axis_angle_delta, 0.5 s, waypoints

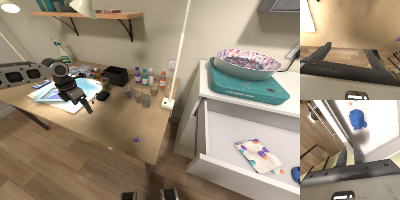R 19 -632 995, 13 -9 -99, 74 -66 16, 20. L 487 317 901, 0 0 -100, -56 -83 0, 110. Base. Camera 122 -5 1280, 72 -5 -69, -7 -100 0

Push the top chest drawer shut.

right position: -9.0 -4.5 -2.8; rotation: -0.31 -0.33 0.89 18.2; gripper: 1.3
left position: 0.0 -0.1 0.0
base: 0.0 0.0 0.0
